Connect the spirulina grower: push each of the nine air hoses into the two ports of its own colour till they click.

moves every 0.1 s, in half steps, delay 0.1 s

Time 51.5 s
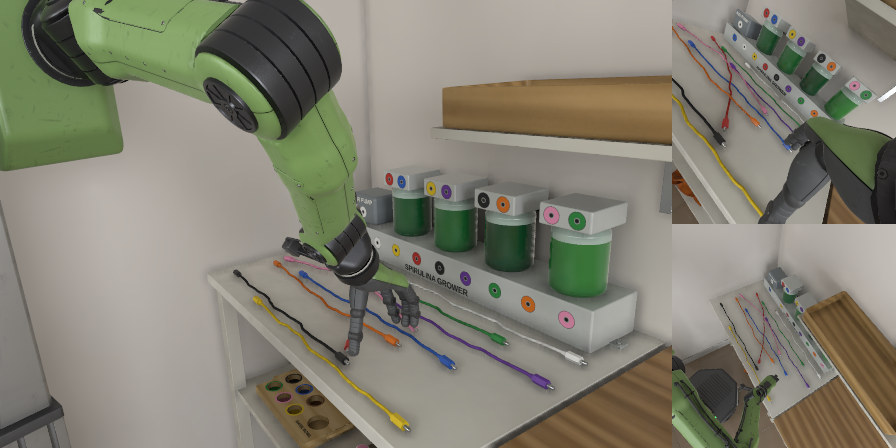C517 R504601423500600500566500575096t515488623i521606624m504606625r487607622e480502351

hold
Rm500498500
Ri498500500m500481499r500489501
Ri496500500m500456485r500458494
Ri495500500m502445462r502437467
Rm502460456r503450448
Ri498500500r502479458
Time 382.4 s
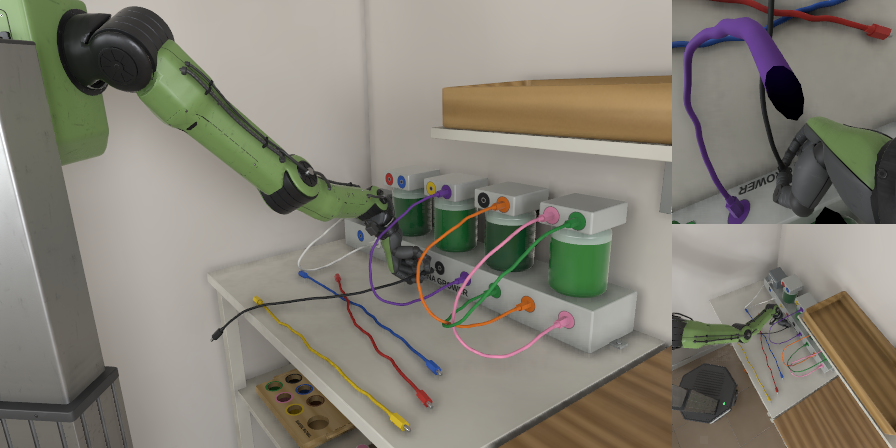C517 R542620526587541474471587539003t517532608i518555610m507546562r489544555e469552478

R515502501507490492500
R509500504
R507500505
R507500505
R507500505
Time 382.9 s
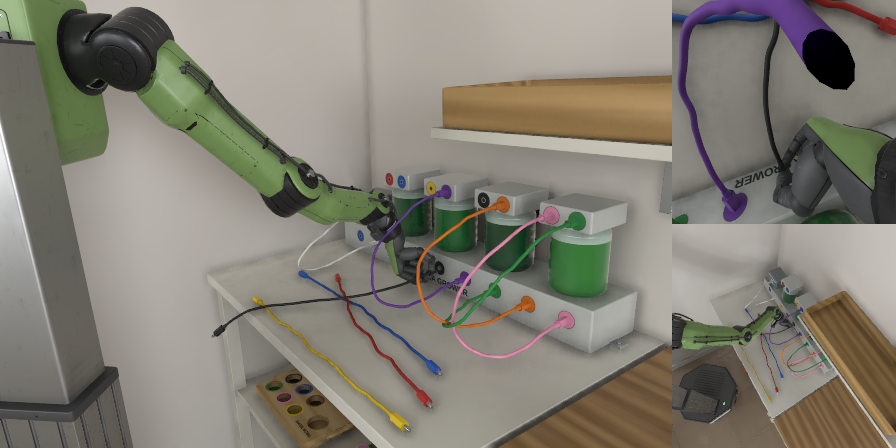C517 R545621527591538481472587541003t517532608i518555610m507546562r489544555e469552476

R505500504502500501500
Rt500513492i504481485
R503500503t501516490i505479483
Rt501519489i505477481
Rt502521487i506475479
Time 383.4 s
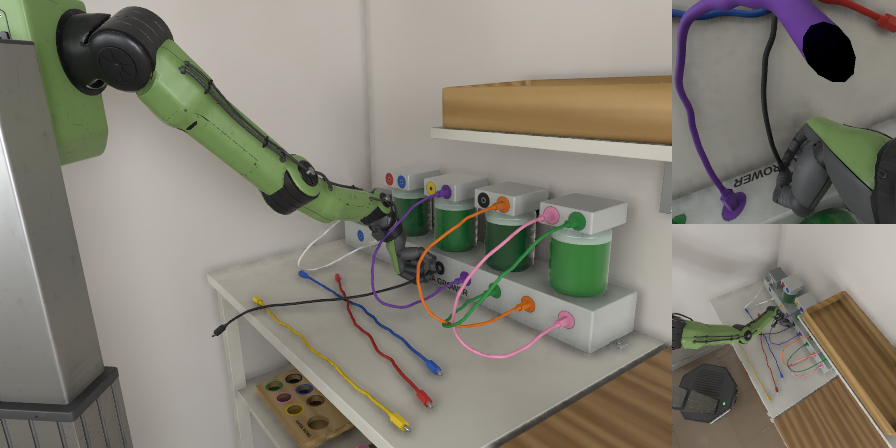C517 R545621527590538481472587541003t517532608i519556610m507546562r489544555e470552477

Rt502523486i506474477
R505498504t502521487i506475479
R504498506t501518489i505477481
R503496508t501516491i505478483
Rt500515491i504479484
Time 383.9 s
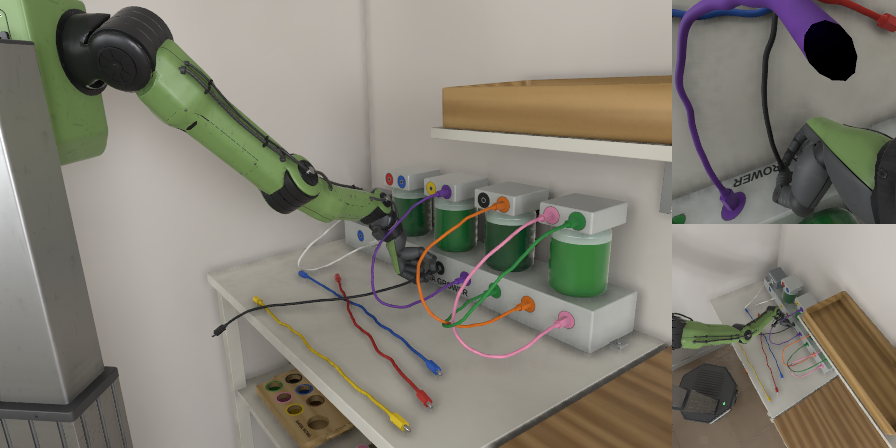C517 R546620528590538481472587541003t517532608i519555610m507546562r489544555e470551478

Rt500514492i504480485
Rt500513493i504481486
hold
Rt500512493
Rt500514492i504481485m500499501r500499501
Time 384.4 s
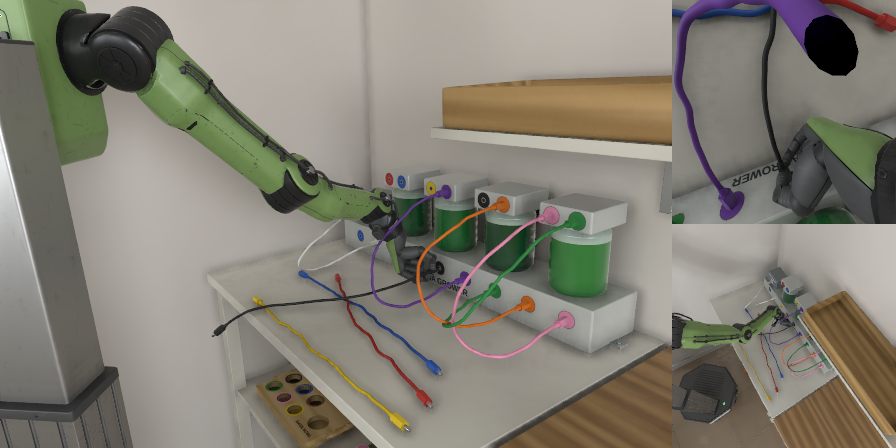C517 R546620528590538481472587541004t517532608i519555610m507546562r489544555e470551478

R506496507t502521486i506475478
R508494512502500501500t503526483i507472474
R512494513
R512494513
R512494509
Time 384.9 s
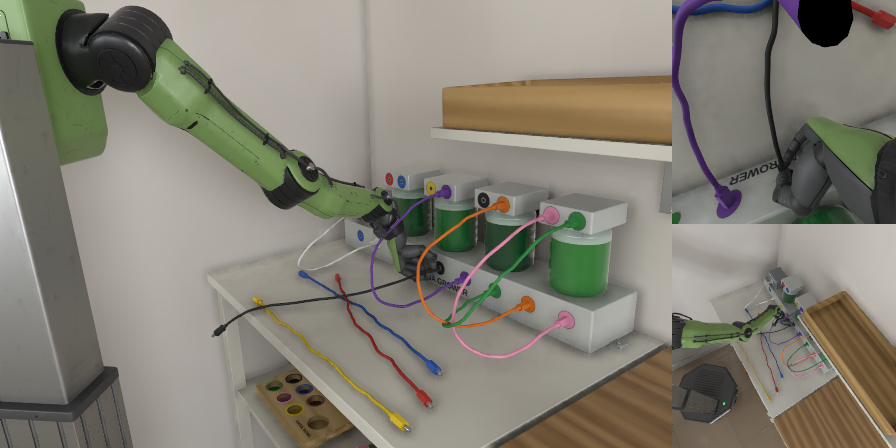C517 R546620529590539481472586542003t517532608i519556610m507545563r489543556e470550480

hold
R505496504
R498498499
R497500497
R497500497500500500500
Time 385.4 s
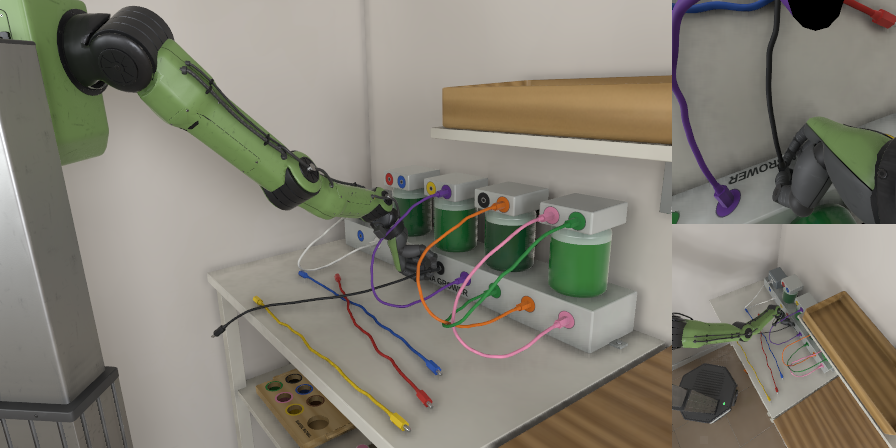C517 R546620529590539481472586542003t517532608i519556610m507545563r489543556e470550480

R498498499t502524484r500500499
Rt501520487i506474478m500501499r500501499
Rt501518490i505477482
Rt500508496i502489494m499500500r500500501
Rt500499500i500501500m500499501r500499501
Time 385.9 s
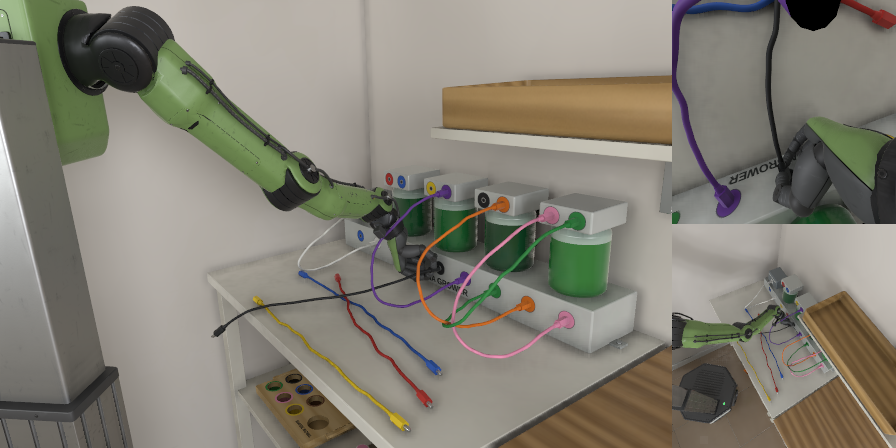C517 R546620529590539481472586542003t517532608i519556610m507546562r489544555e470550479

Rt500498500i500502500
R500500500t500497500i499503500
Rt500496500i499504499
Rt500495499i499509498m500499504r500499503
Rt500499499i499506498m500500506r500499505
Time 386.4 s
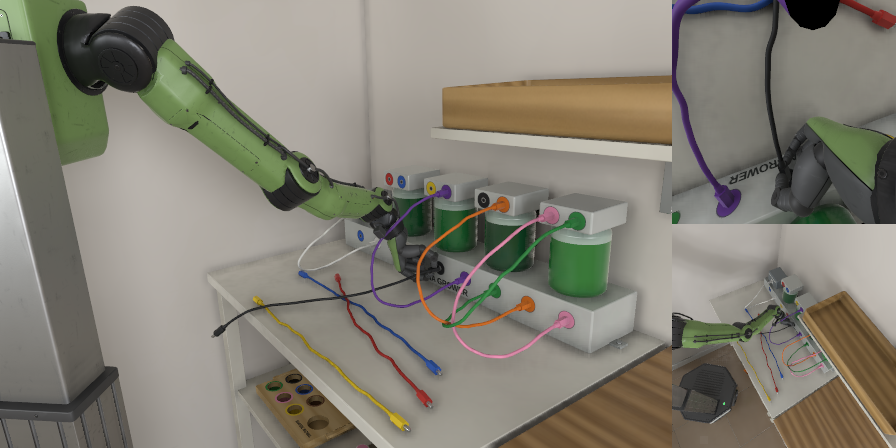C517 R546620529590539481472586542009t517528608i518560610m507544563r489543556e470550479

Rt501502499i500503499m500500506r500499505
Ri500499499m500500506r501499505
Rt500502499m500499505r501499505
R492502493
R482502485498500499500m500500502
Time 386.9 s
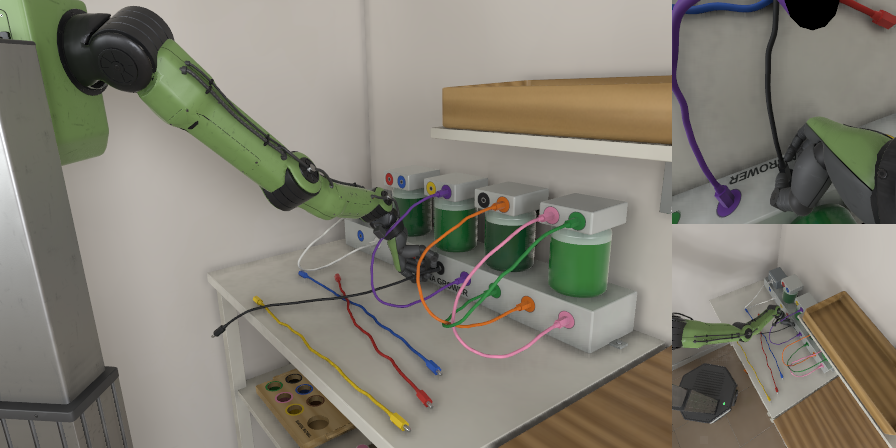C517 R546620529590539481472586542009t518529607i518564608m507543573r490541565e470550479

R481502482
R484502485
R490502492500502500500
hold
R500500500500500500500
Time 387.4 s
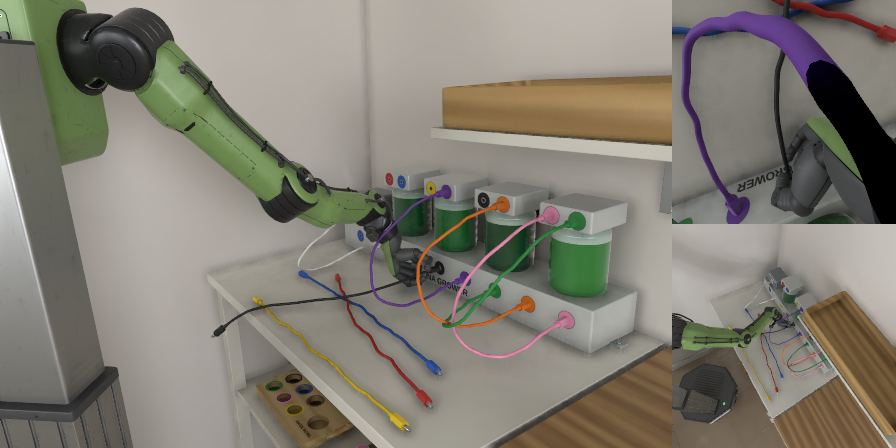C517 R542621526590538480473587541009t517530606i518564608m507543574r490541566e469554473

hold
R500498500t500502500i500498500
R499496502t500505500i500495500
R500494506
R500496506503500499500i500495500
R501498503i500495500
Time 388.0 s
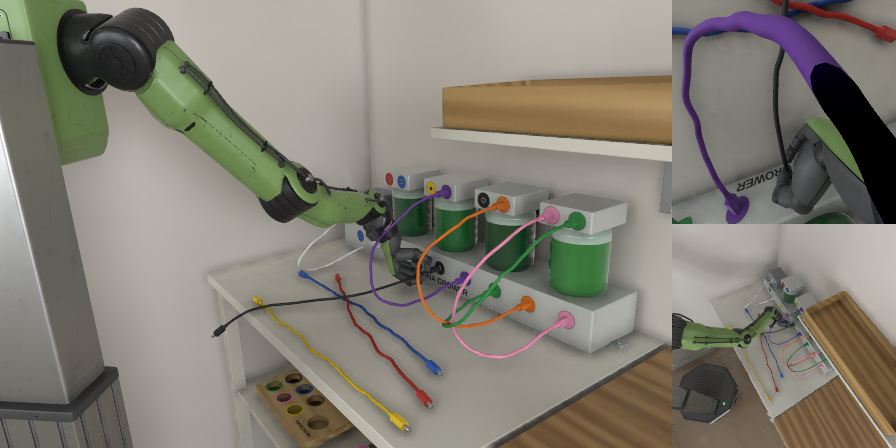C517 R542620526590538480473587541003t517533606i518560608m507543574r490541566e469554473

R500500500500500500500t500501500i500495500
R502498501t501502500i501495500
Rt501503500i501495499
R502500501t500501500i500500499
R507500503t500502499i500496498
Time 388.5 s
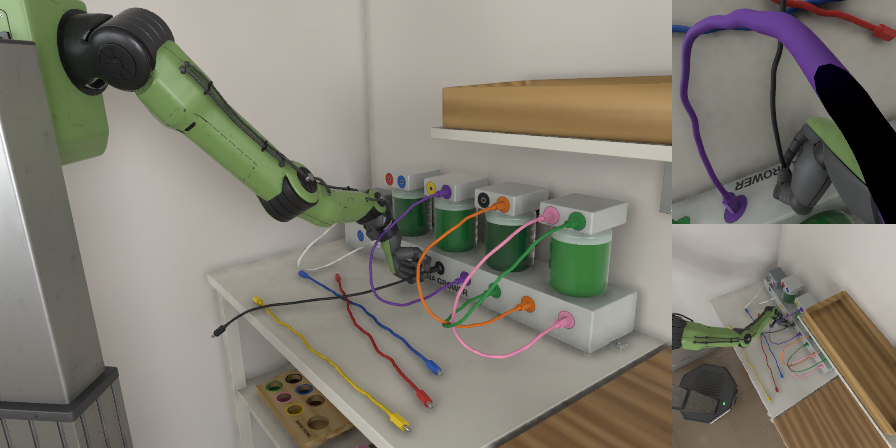C517 R543620527591538480473587542000t518536607i519555609m507543574r490541566e469554473

R513500505t500505497i501493496m500500497r500500497
R516498508t501508496i502491495
R517496513502500501500t500508496m500500497r500500497
R520494516m500500497r500500497
R523494517m500500497
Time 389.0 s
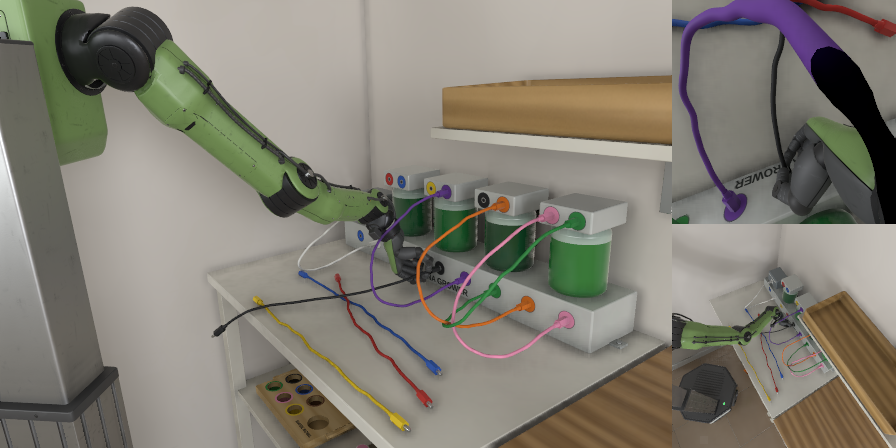C517 R544620527590538480472587541000t519536606i520555608m507543571r490541563e469552476

R527494519504498500500m500500497r500500497
R527494519
R522490521m500500497r500501497
hold
Rm500500497r500501498
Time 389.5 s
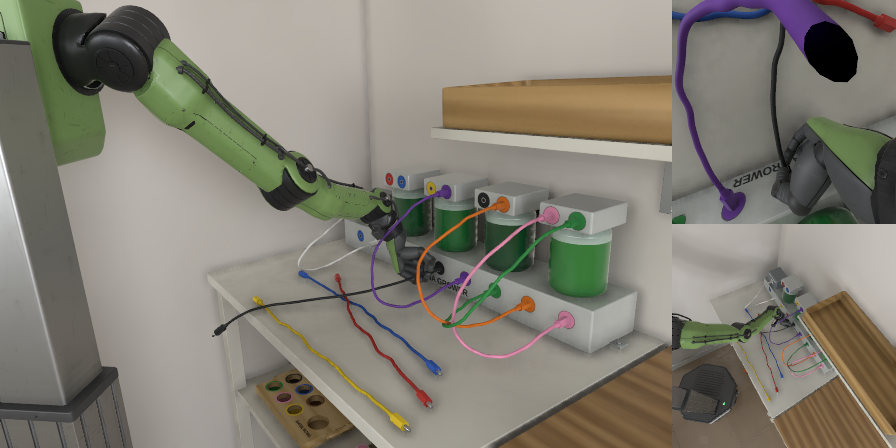C517 R545620528590539480472586542000t520536605i520555607m507544567r490541559e470550479

hold
Rm500501498r499501499
R512492513503500499500
R500496504501500498500
R494498498
R491498496
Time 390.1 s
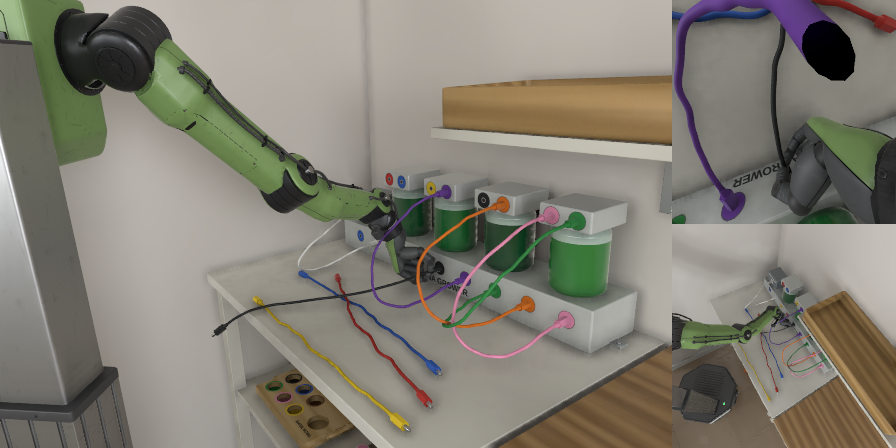C517 R545620528590538481472587542000t520536606i520555607m507545563r489543556e469552477

R491498496
R495500496500500500500
R496500499i501491495
R499498502
Rt500506497i500495497m500500501r500500501
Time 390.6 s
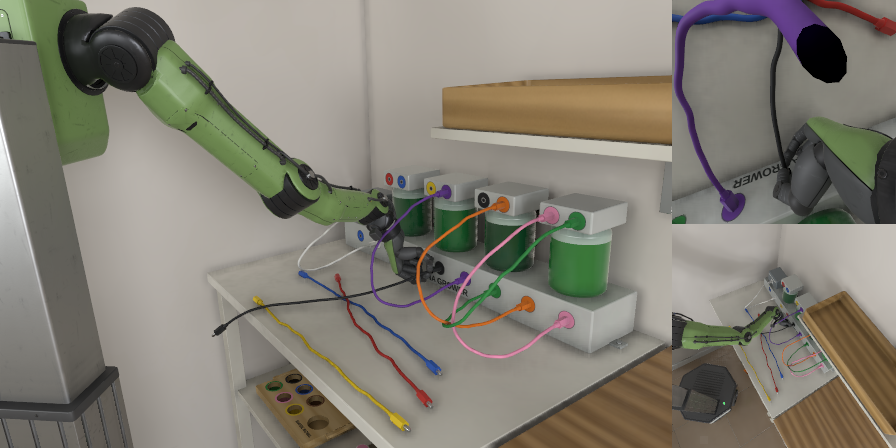C517 R544620527591538481473587542000t518535606i520554608m507545563r489543556e469553475

Rt500499500i499504499m500499506r501499505
Rt499493501i498511499m500498508r501498508
Rt499491500i498512499m500499506r500500506
R500500500t499492500i499509500r500499505
Rt500497500m499501504
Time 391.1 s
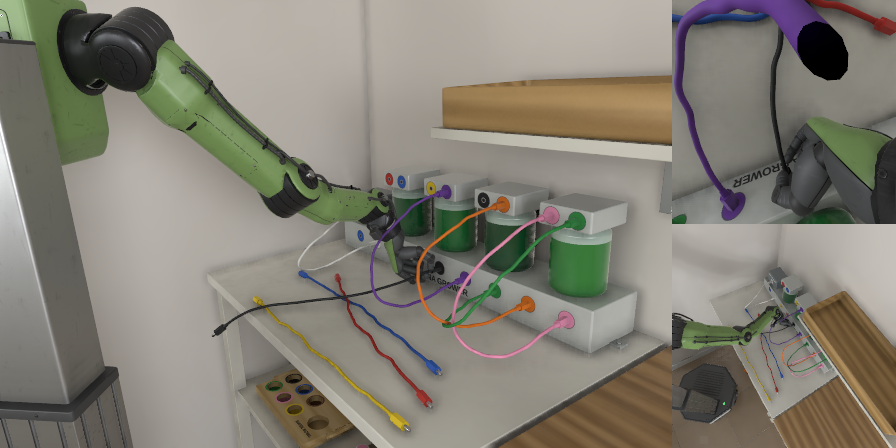C517 R544620527591538481473587542008t517530607i518563607m507543570r490541563e469553475

hold
hold
R494494500m500500501
R487484501
R473470503501500498500
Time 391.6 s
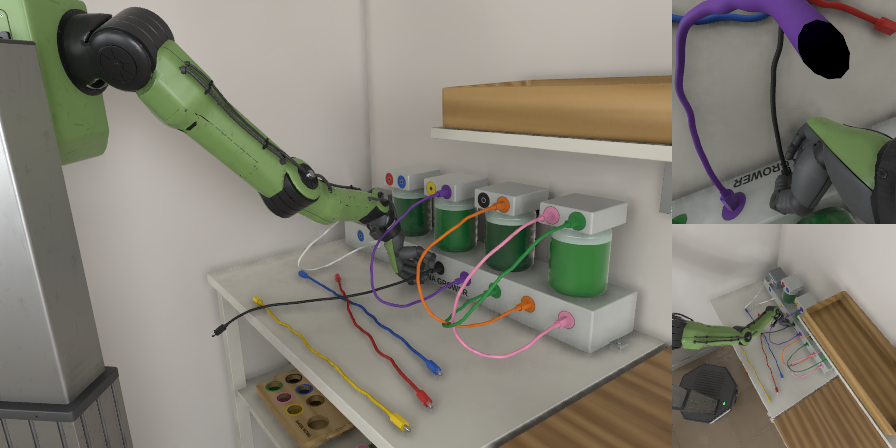C517 R544620527591538481473587542014t517527607i517567607m506544574r490540566e469553475

R460456504
R446448507
R439444513
R441450514499500502500
R450458513499500504500
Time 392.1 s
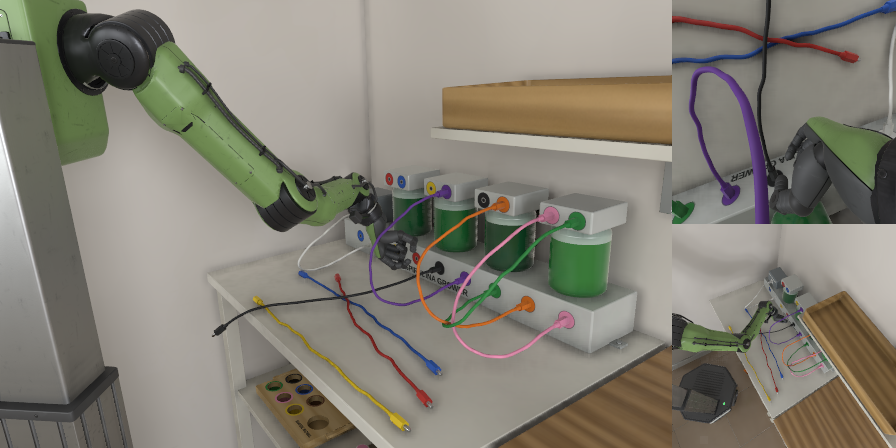C517 R533608529591537481473587542014t517527607i517567607m506543574r490540566e468557466

R462470511
R474480507501500503500
R487488501
hold
hold
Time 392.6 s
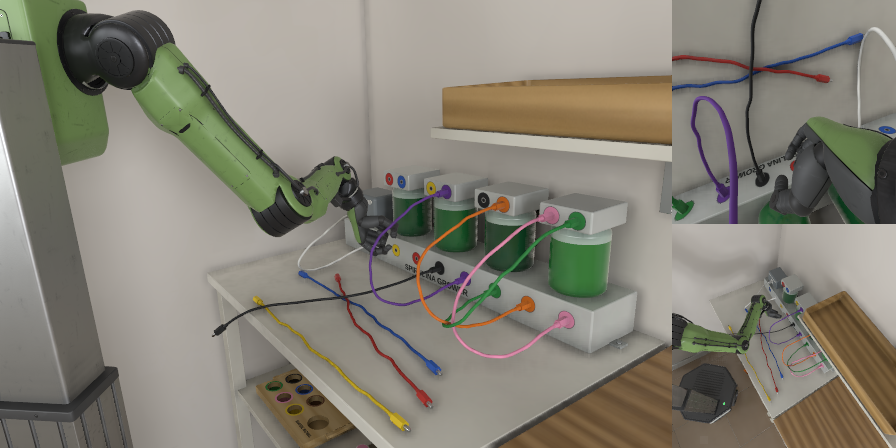C517 R523601532590539481471586542014t517527607i517567607m506543574r490540566e466558465

hold
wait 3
R499498502
hold
hold
hold
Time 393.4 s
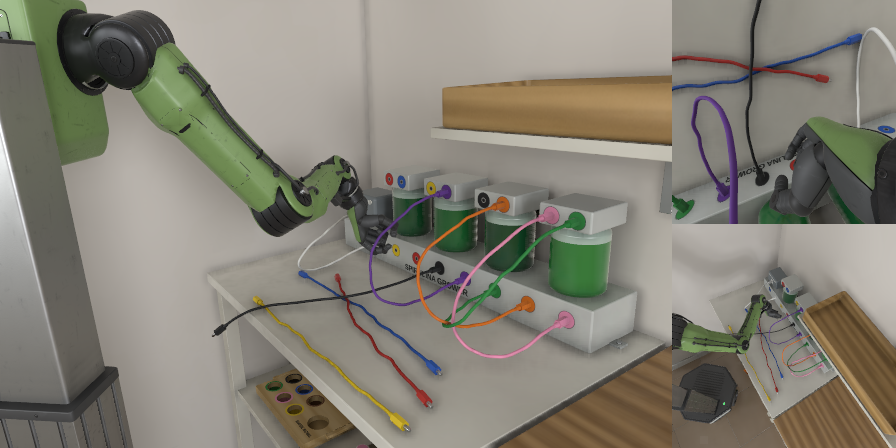C517 R523601532590539481471586542014t517527607i517567607m506543574r490540566e466558466

R476508501506500502500
R449516504511500504500
R422528496516502508500
R408538484517506513500
R406544466516508515500
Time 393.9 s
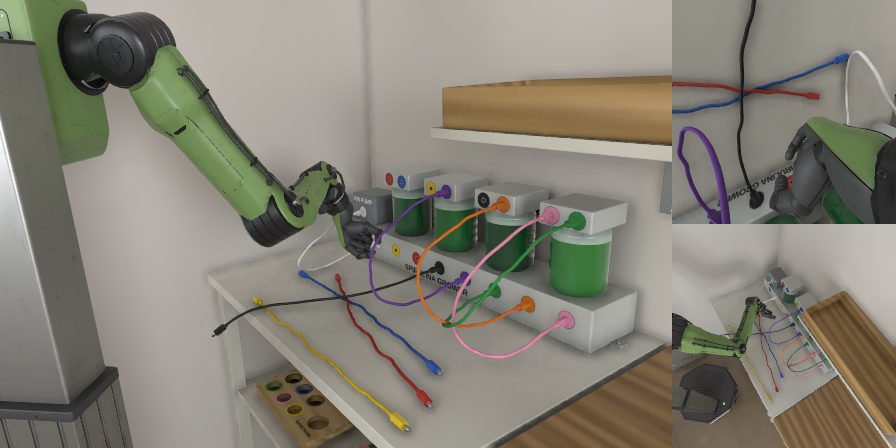C517 R511606532588545484468581550014t517527607i517567607m506543574r490540566e462562462

R414546452514510514500
R424544435510512512500
R432536420508514512500
R438524410509516510500
R443514403512520509500
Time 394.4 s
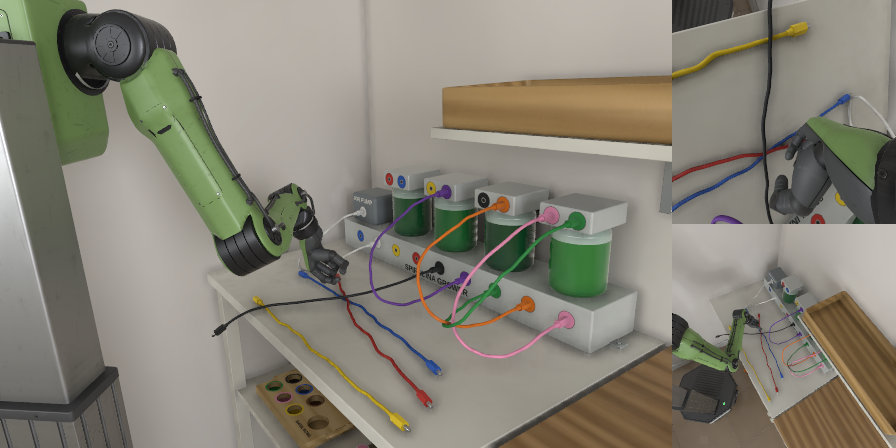C517 R490616515580556481465571562014t517527607i517567607m506543574r490540566e454567443

R451504398512522509500
R458496396512524509500
R464482405512522507500
R466470414512520507500
R473466432510516506500
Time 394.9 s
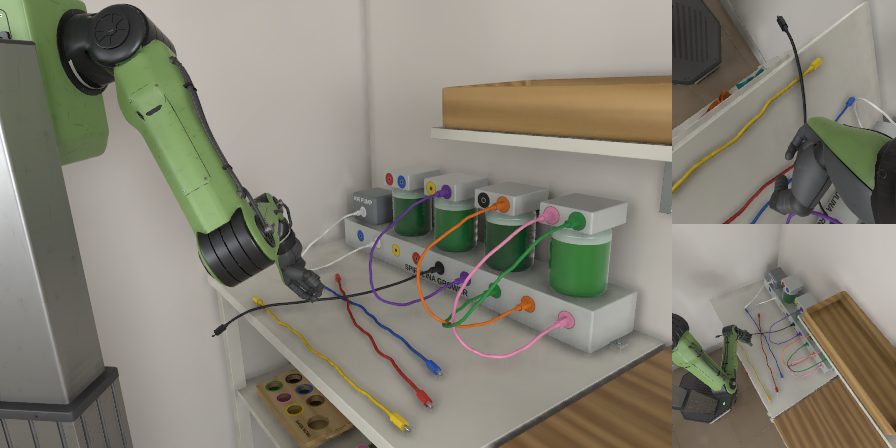C517 R478615489571565473474560575014t517527607i517567607m506543574r490540566e455560416

R481468450507512503500
R488480474504506501500
hold
hold
hold
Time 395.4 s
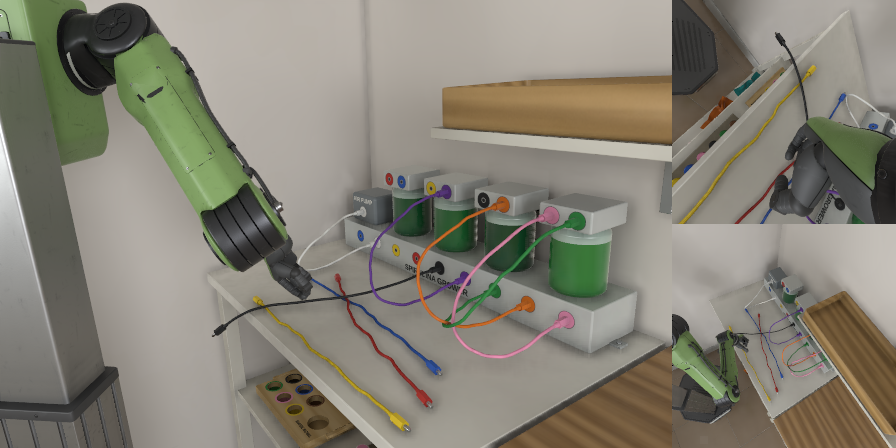C517 R474610480568568472478556580014t517527607i517567607m506543574r490540566e461550405

R500500500
R500490500e500490500
R500474500e500472500
R500458500e500458500
R500452500e502454501
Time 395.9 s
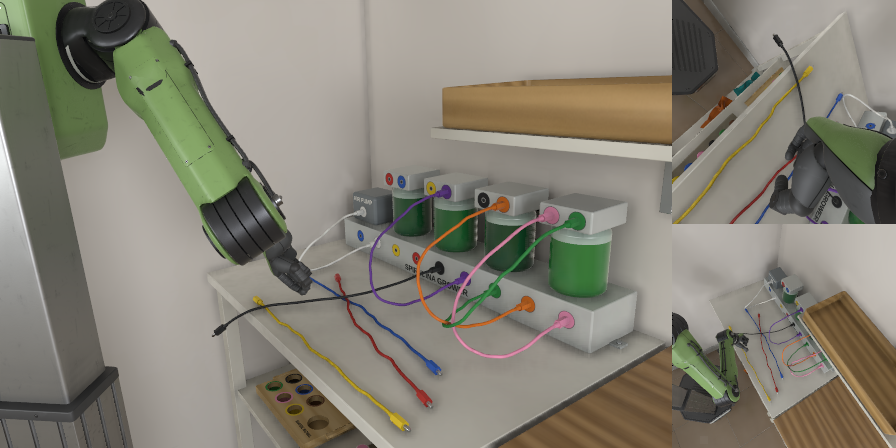C517 R474606480568568471478556580014t517527607i517567607m506543574r490540566e461548405

R500456500e500456500
R500470500e498466499
Re498484499
R500498500
hold
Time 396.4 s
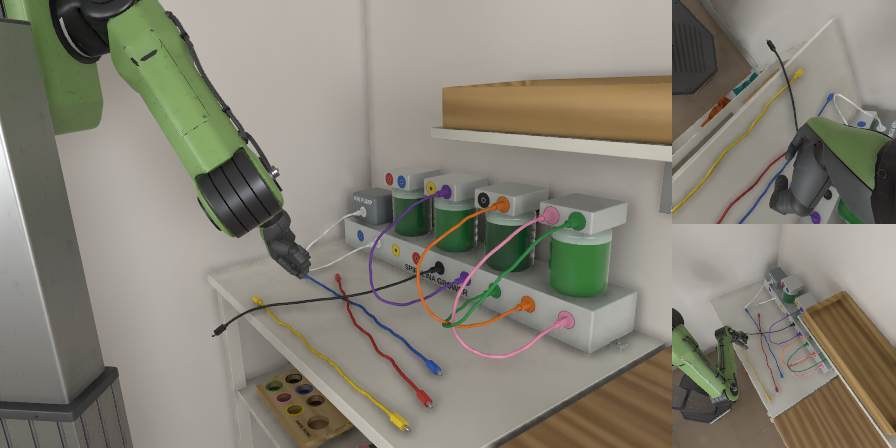C517 R474598480568568471478556580014t517527607i517567607m506543574r490540566e461539405

hold
hold
B500500504
B500500515
B500500530
B500500544
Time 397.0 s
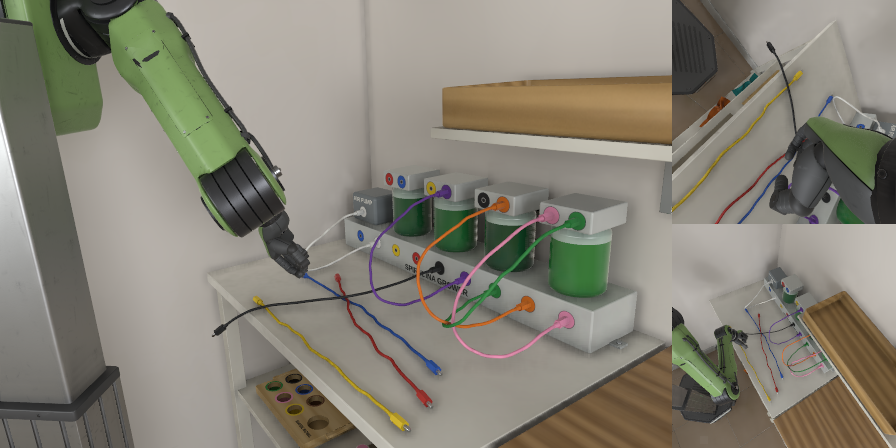C517 R473598482569568473476556579014t517527607i517567607m506543574r490540566e461539406

R498500504 B501500556
B501500565
B501500572
R499500502 B500500575
B501500575
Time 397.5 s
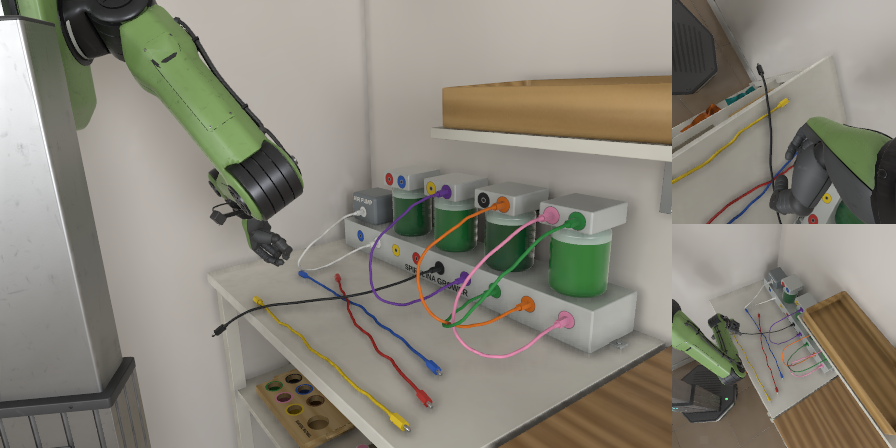C517 R460598504573567489459556572014t517527607i517567607m506543574r490540566e466539426

B501500571
B501500565
B501500555
B501500543
R500498497 B501500530
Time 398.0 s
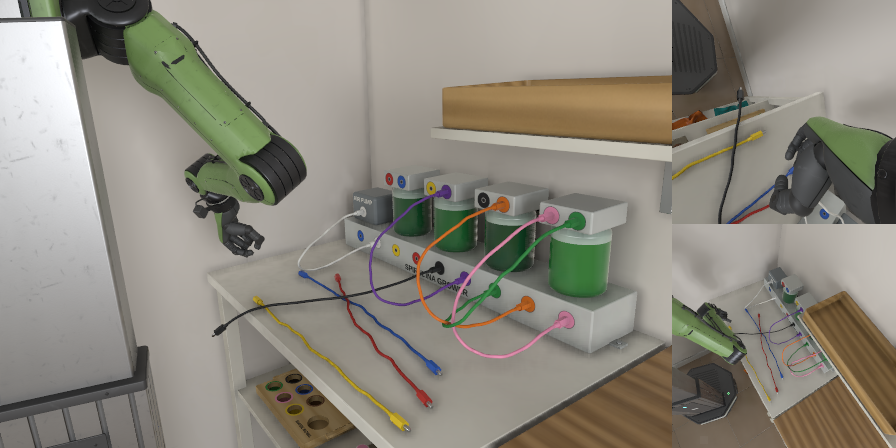C517 R442598523574567507443556560014t517527607i517567607m506543574r490540566e465539449

B501500516
R502500496
hold
hold
hold
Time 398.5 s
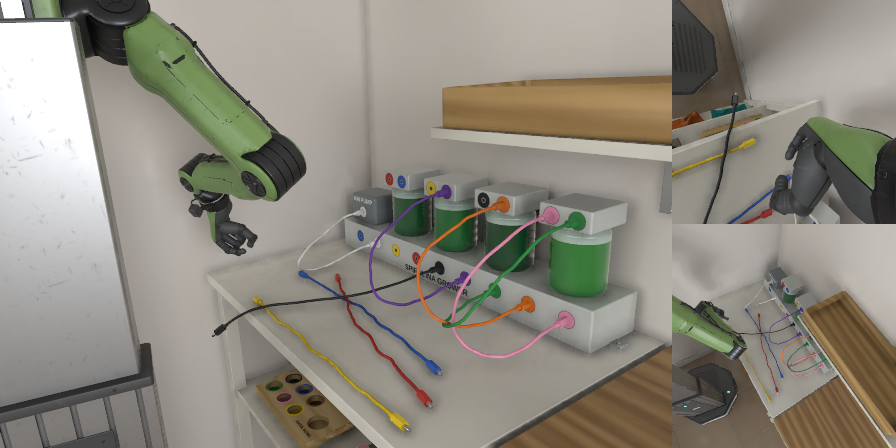C517 R438598525573567510440556558014t517527607i517567607m506543574r490540566e465539454

E497500
E479500
E450500
E424500
E415500
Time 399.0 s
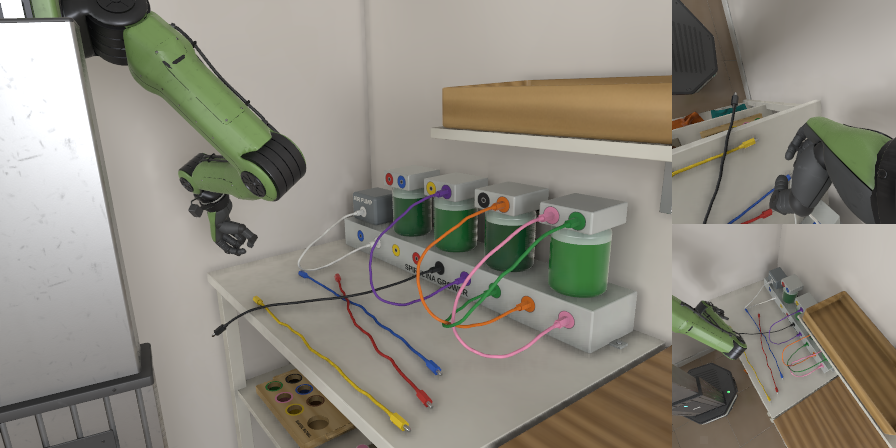C517 R438598525573567510440556558014t517527607i517567607m506543574r490540566e465539454

E430500
hold
hold
hold
hold
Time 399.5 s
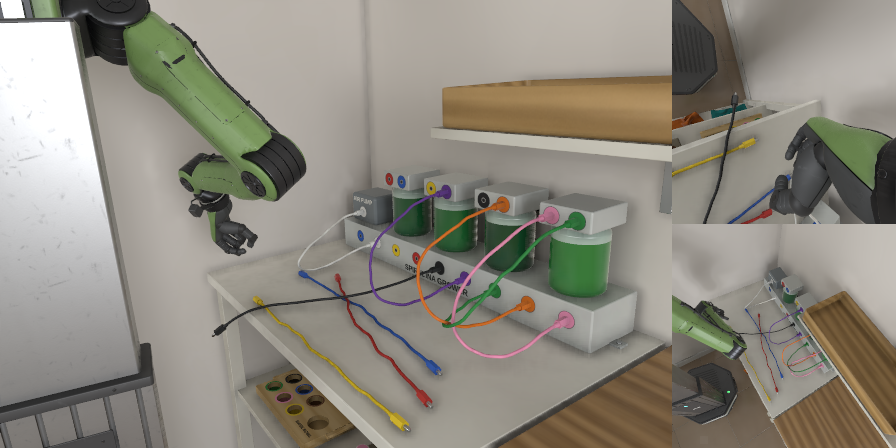C517 R438598525573567510440556558014t517527607i517567607m506543574r490540566e465539454

hold
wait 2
R510522490502508505500
R523546478504518514500
R541568466506530522500
R551580457510538528500
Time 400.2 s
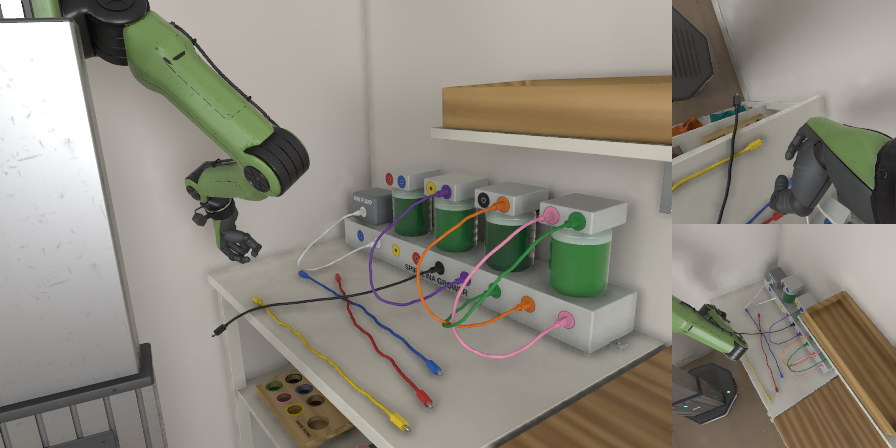C517 R441605522569572505443551564014t517527607i517567607m506543574r490540566e467537453

R553578461511542533500
R550568470513542539500
R541548491516538543500
R535528507516534545500
R535514507511534547500
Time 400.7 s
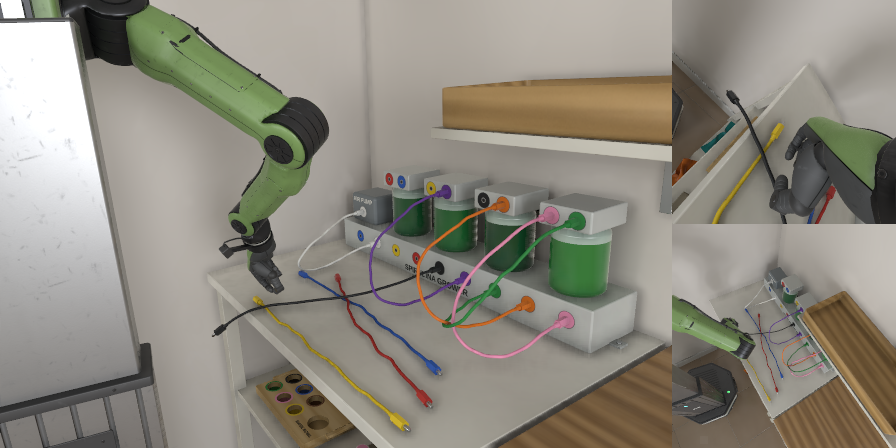C517 R453623515541591494457525587014t517527607i517567607m506543574r490540566e475525450

R538508498506534549500
R536506488500534550500
R534502480496534550500
R529494479493534551500
R525486484490532547500
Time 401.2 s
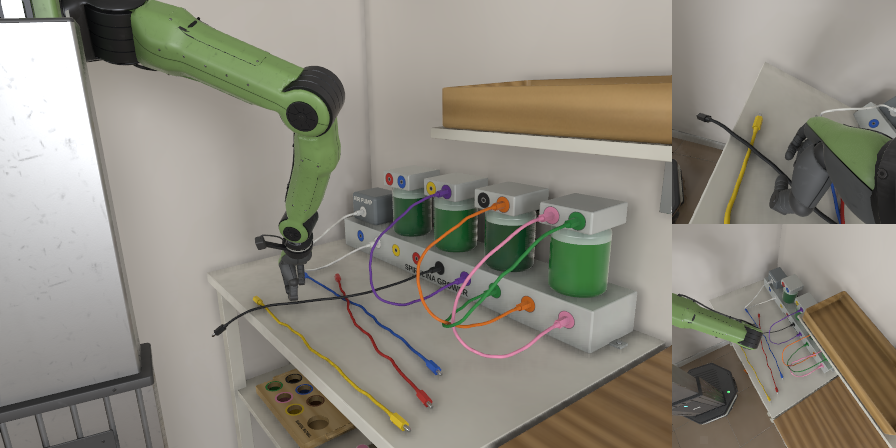C517 R461625512495599489479510597014t517527607i517567607m506543574r490540566e483514457

R521484491491526538500
R514486496494518528500
R505490498496510516500
hold
hold
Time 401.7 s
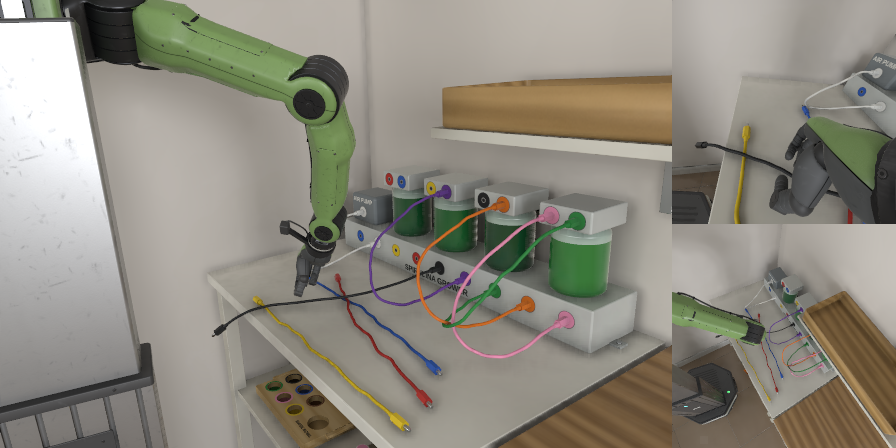C517 R464621510467593486494512599014t517527607i517567607m506543574r490540566e485510460

hold
hold
hold
R483516511506504497500
R469532520513508493500
R467544519516510491500
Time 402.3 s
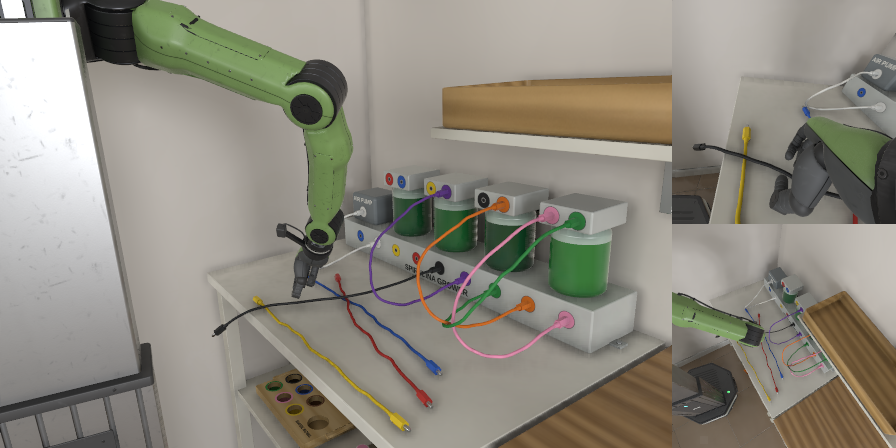C517 R462623512468594490496509600014t517527607i517567607m506543574r490540566e484511458

R473548513514508492500t500504499i500496500
R482538508510506494500t500505499
R491524504i500495500
Ri500495500
Ri500495500
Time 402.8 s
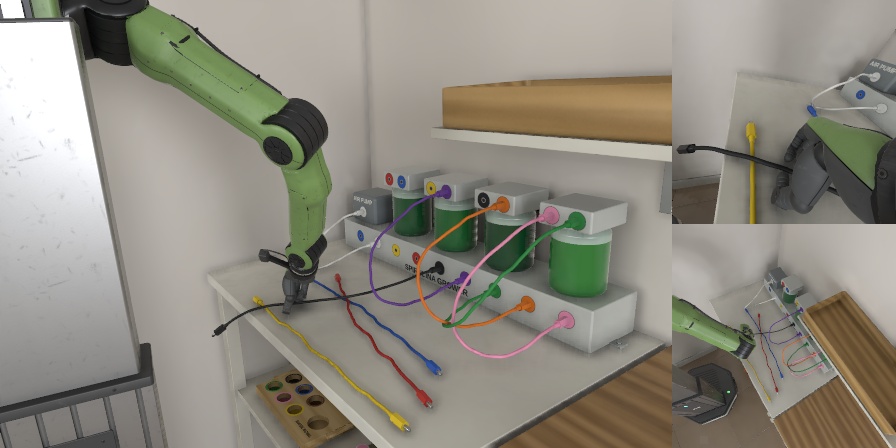C517 R457633514473596500502500600007t517531606i518563608m506543574r490540566e475526451

R501500498500500500500t500501500i501495500
Rt500503500i501495500
Ri501495500
R500500500t500504500i500495500
Ri500495500
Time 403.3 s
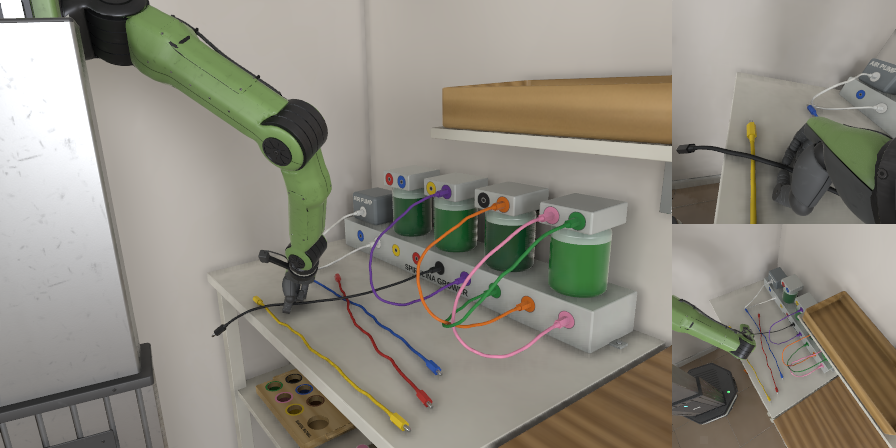C517 R457633514473596500502500600001t517534606i519556608m506543574r490540566e475526451

Rt500503501i500495500
Rt500503500i501495499
Rt500504500i501495499
Rt500502498i500497498
Rt501508496i502492495m500500498r500500498
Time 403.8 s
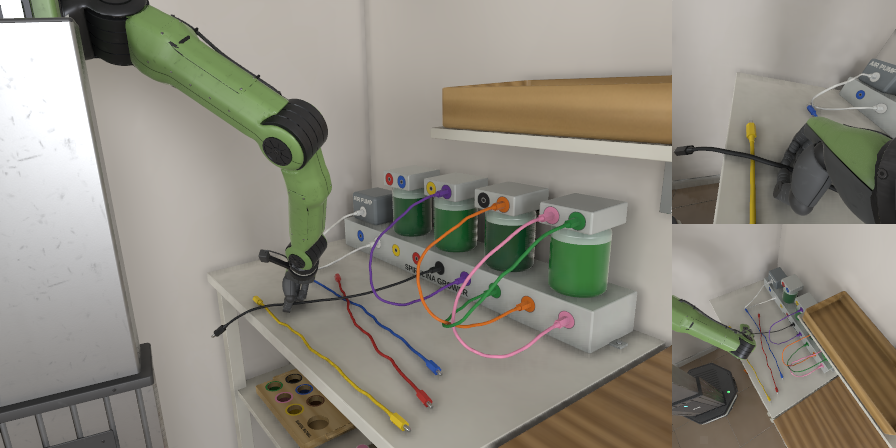C517 R457632514473596500502500600000t518536607i519553609m506543574r490540566e475526451

Rt502513493i503487492m500500497r500500497
Rt501515492i501486491m500500497
Rm500500497r500500497
R501484503498500504500m500500497r500500497
R504466505493500508500m500500497
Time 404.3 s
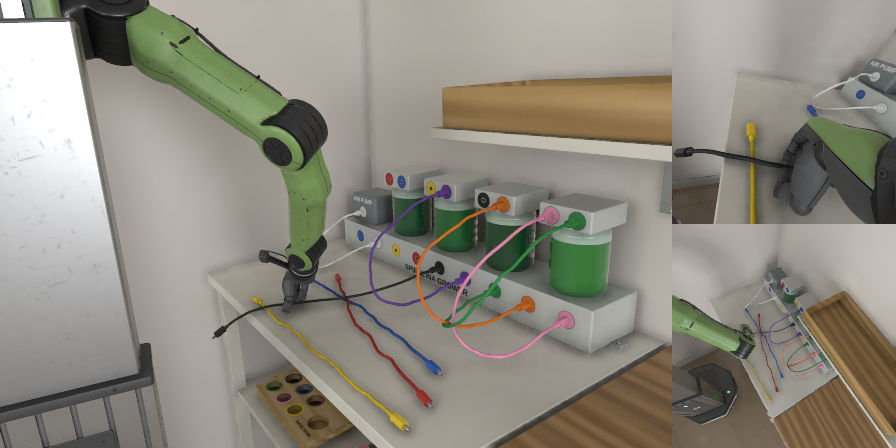C517 R457632514472596500502500600000t518536606i520552608m506543570r490540562e475526451

R504456509490502510500t501511494i502489493m500500497r500500497
R502458513487506511500t500508496i501492495m500500497
R502462517486512508500t500507497i501493496m500500497r500501497
R502466522486516508500m500500497
R503468524485518506500r500501498
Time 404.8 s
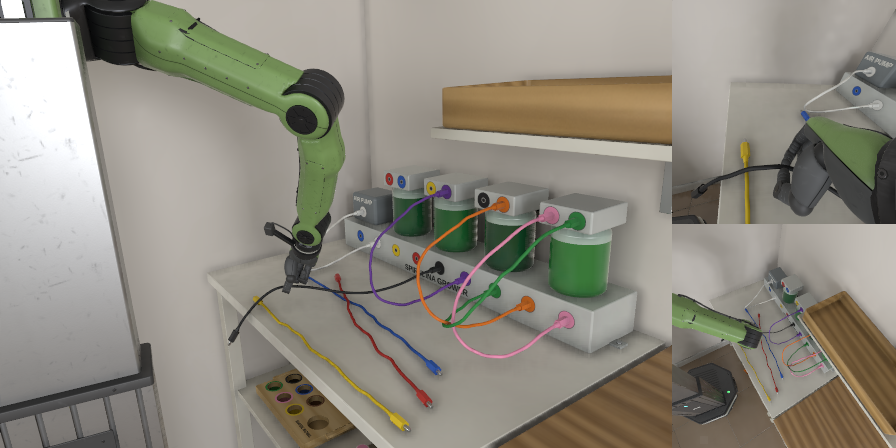C517 R458622517464593492508511599000t518536606i519552608m506544565r490541558e483515458

R503470524485518503500m500501498r500501499
R501470523485520503500
R501470523486520501500m500501499r499501499
R501474523487522500500
R503478524489524499500
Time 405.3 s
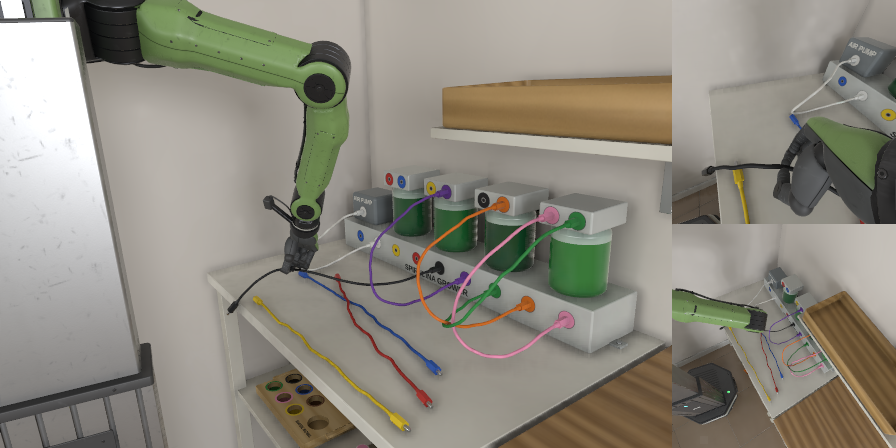C517 R458614524460591487524525594000t518536606i519552608m506545563r490542556e488504470

R505486525495526497500
R505494525501530498500
R505498525505532498500
R505500525506530497500
R505500525508528498500
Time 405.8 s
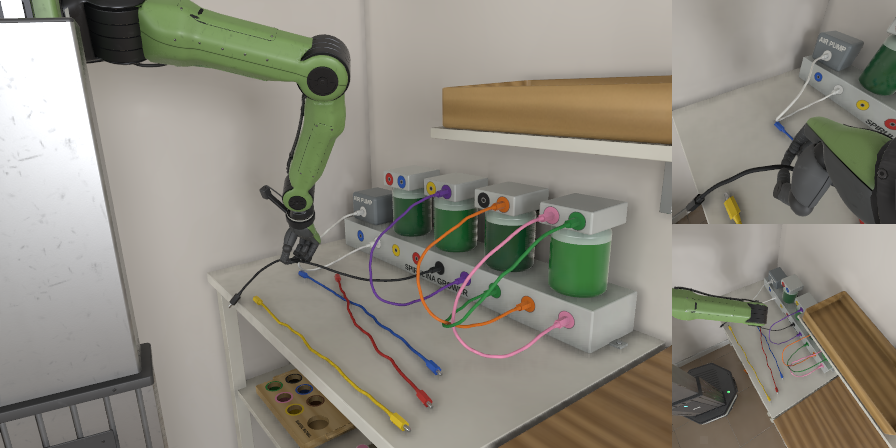C517 R460612531459591496549526584000t518536606i519552608m506545563r489543556e488501476

R505500525508528498500
R502500517505520498500
hold
hold
R500500500
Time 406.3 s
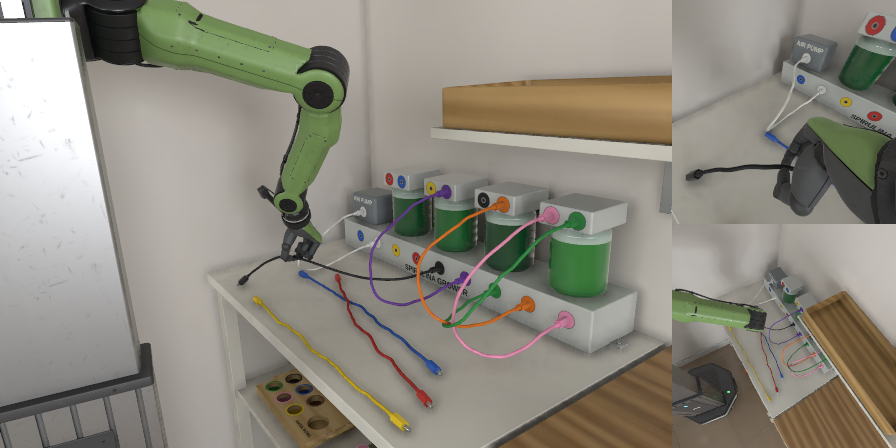C517 R460612535460592507562521575000t518536606i519552608m506545563r489543556e487506473

hold
hold
R501504510504508500500
R505508521508516502500
R505508525508518502500
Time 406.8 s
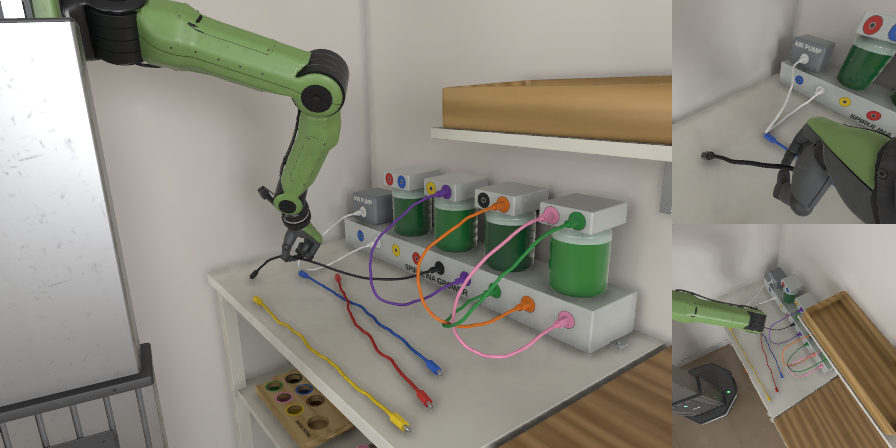C517 R461612537460591510565520573000t518536606i519552608m506545563r489543556e487507472

R506510526509518500500
R504522518507516499500
R501536510505514498500
R503544504502510496500
R501544503500506496500
